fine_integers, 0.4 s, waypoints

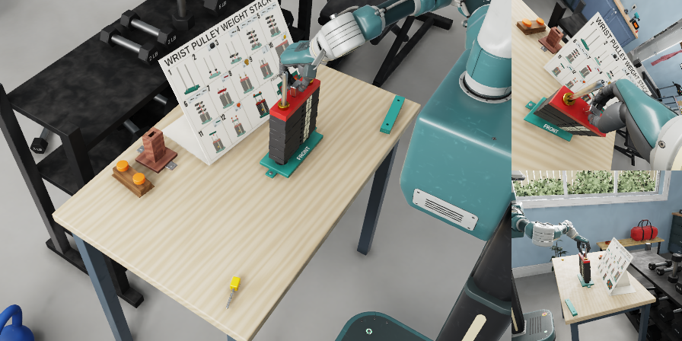R 483 -202 227, 3 -16 -99, 100 1 3, 11, tips 16 32 124, 24 58 125, 7 57 125, -10 43 56, -22 42 51. Base. Camera -33 730 1108, 37 -55 -75, -83 -56 0
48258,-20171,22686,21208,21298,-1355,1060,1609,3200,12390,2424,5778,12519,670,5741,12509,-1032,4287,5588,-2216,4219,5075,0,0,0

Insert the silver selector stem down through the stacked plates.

48225,-20109,21841,21215,21275,-1338,0,1592,3694,12282,2319,5562,12509,666,5419,12383,-1068,4235,5575,-2176,4219,5063,-5,4,1
